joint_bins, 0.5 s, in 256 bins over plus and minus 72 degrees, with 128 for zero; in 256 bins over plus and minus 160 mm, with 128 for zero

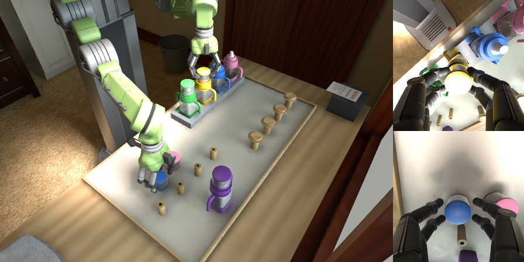R joints 17 -10 55 50 141 116 24, 484 -318 45, 0 0 -100, -19 98 0, 55, tips 19 -36 147, 18 35 147, -18 35 146, -18 -35 146. L joints -24 -45 79 78 121 146 16, 356 73 162, 1 0 -100, 63 77 1, 30, tips 20 22 146, 18 -24 145, -18 -24 145, -18 23 145. Torso joints 720. Base. Camera 883 -626 760, -43 54 -72, 78 62 0

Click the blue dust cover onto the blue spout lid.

128 127 128 129 128 128 128 111 128 128 128 128 128 128 128 128 128 128 128 128 128 124 137 126 123 135 123 32 128 133 130 128 121 132 128 122 132 128 135 133 128 128 128 128
